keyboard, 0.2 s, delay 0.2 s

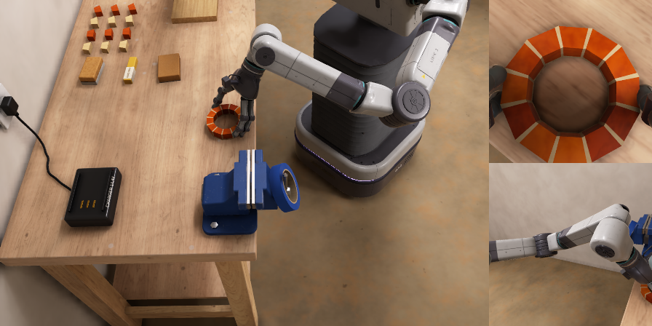R -62 648 1110, 51 7 -85, -85 12 -50, 126, tips 0 -75 146, 12 74 147, -12 74 147. L -125 954 801, -49 81 -33, -56 0 83, 101, tips 0 60 146, 12 -58 147, -12 -58 147. Camera 978, -7 82 56, 100 8 0

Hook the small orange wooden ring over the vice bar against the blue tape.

L> d1 r6 s1 x16
